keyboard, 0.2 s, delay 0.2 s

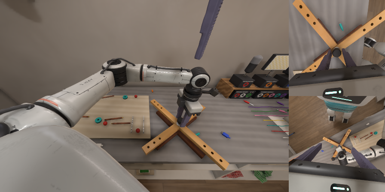R 170 57 165, 0 100 0, -81 0 58, 128. L 194 431 308, 0 100 0, 9 0 -100, 46. Base. Head 36 40. Camera 531, 0 64 76, 100 0 0

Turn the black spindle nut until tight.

L> d1 q22
